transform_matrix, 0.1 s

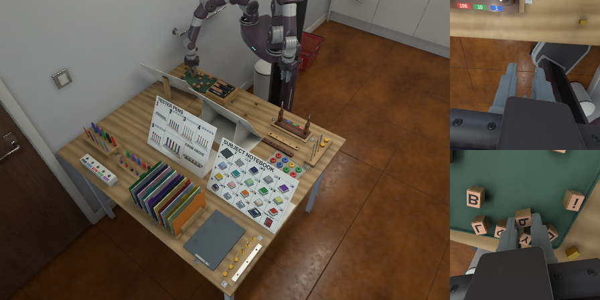R 502 -153 35, 0 1 -100, 87 -48 0, 19. L 138 431 269, -1 0 -100, 35 -94 -1, 23. Base. Camera 1013 1646 1420, -24 -59 -77, -91 41 -3
right matrix: 0.485 0.875 0.003 0.502 0.874 -0.485 0.006 -0.153 0.007 0.000 -1.000 0.035; gripper: 0.019
left matrix: 0.938 0.345 -0.013 0.138 0.345 -0.938 0.002 0.431 -0.012 -0.007 -1.000 0.269; gripper: 0.023
base: 0.000 0.000 0.000

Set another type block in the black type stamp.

right matrix: 0.492 0.870 0.001 0.501 0.870 -0.492 0.005 -0.153 0.005 -0.001 -1.000 0.060; gripper: 0.013
left matrix: 0.938 0.346 -0.013 0.138 0.346 -0.938 0.002 0.431 -0.011 -0.006 -1.000 0.269
